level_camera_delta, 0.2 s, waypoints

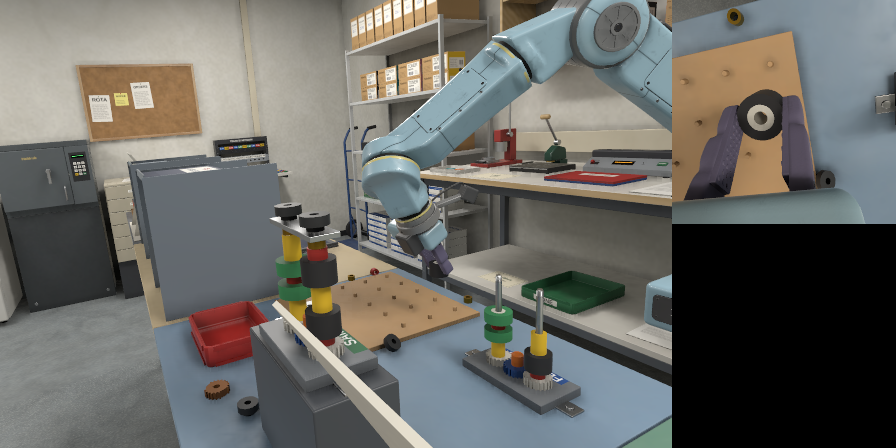R 159 239 705, 43 87 22, 45 0 -89, 30. Camera 344, -2 22 98, 100 8 0

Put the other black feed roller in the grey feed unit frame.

R520440410500500500470
